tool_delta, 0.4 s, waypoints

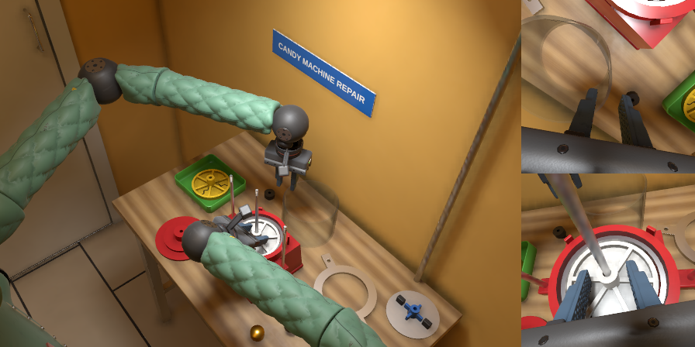R -7 989 733, 53 64 56, 73 0 -68, 44. L 74 973 886, 0 100 0, -92 0 40, 28. Base. Camera 1121, 0 73 69, 100 -1 0

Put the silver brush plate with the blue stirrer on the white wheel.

R516500487500500500540 L500500500500500500500 B500500500
